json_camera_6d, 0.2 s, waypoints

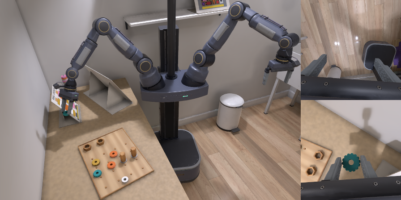R -489 64 1237, -21 97 15, -85 -26 46, 43. L 675 -100 1150, 5 82 57, -100 9 -4, 110. Base. Camera 1730, -5 -82 -57
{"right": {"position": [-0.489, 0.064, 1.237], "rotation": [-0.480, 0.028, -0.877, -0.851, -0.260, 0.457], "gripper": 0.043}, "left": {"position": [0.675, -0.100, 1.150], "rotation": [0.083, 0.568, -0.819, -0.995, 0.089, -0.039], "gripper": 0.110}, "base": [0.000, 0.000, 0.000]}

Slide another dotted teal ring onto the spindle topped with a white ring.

{"right": {"position": [-0.517, 0.027, 1.271], "rotation": [-0.534, 0.015, -0.845, -0.807, -0.306, 0.505], "gripper": 0.033}, "left": {"position": [0.675, -0.100, 1.150], "rotation": [0.083, 0.567, -0.819, -0.995, 0.088, -0.039], "gripper": 0.110}, "base": [0.000, 0.000, 0.001]}
